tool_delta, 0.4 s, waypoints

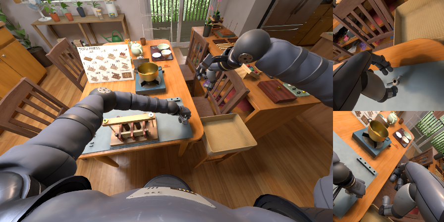R 157 322 383, 0 100 0, -35 0 94, 22, tips 17 21 106, 17 73 108, 6 44 74, -10 40 66, -21 39 60. L 119 652 406, 0 100 0, -83 0 -56, 34, tips 15 -22 124, 24 -71 125, 6 -72 125, -10 -40 66, -22 -40 59. Base. Camera 701, 0 81 59, 100 0 0

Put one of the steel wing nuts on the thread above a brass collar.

R500500500500500500501t500499500i500501500m500500500r500500500l500500499 L499500523500500500488t500494500i500506500m500508500r500500500l500500500 B500500500
